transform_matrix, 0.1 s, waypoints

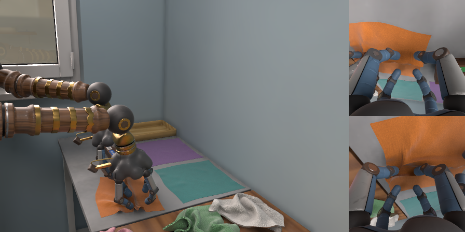R 424 -317 808, 24 4 -97, 93 29 24, 58, tips 0 -40 179, 38 0 179, 0 38 179, -38 0 179. L 444 -166 829, 12 -21 -97, -37 90 -24, 54, tips 0 37 179, 36 0 178, 0 -37 179, -36 0 179. Base. Camera -47 -1023 1341, 63 72 -30, 76 -65 3
right matrix: -0.293 0.925 0.241 0.424 0.955 0.293 0.039 -0.317 -0.034 0.242 -0.970 0.808; gripper: 0.058; thumb: 0.000 -0.040 0.179; index: 0.038 0.000 0.179; middle: 0.000 0.038 0.179; ring: -0.038 0.000 0.179
left matrix: -0.922 -0.369 0.120 0.444 -0.387 0.897 -0.215 -0.166 -0.028 -0.244 -0.969 0.829; gripper: 0.054; thumb: 0.000 0.037 0.179; index: 0.036 0.000 0.178; middle: 0.000 -0.037 0.179; ring: -0.036 0.000 0.179
base: 0.000 0.000 0.000

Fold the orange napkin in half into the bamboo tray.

right matrix: -0.299 0.909 0.292 0.425 0.953 0.301 0.039 -0.317 -0.052 0.289 -0.956 0.807; gripper: 0.070; thumb: 0.000 -0.049 0.181; index: 0.041 0.000 0.179; middle: 0.000 0.041 0.179; ring: -0.041 0.000 0.179
left matrix: -0.917 -0.370 0.149 0.438 -0.396 0.888 -0.235 -0.167 -0.045 -0.274 -0.961 0.828; gripper: 0.062; thumb: 0.000 0.041 0.179; index: 0.041 0.000 0.178; middle: 0.000 -0.041 0.179; ring: -0.041 0.000 0.179
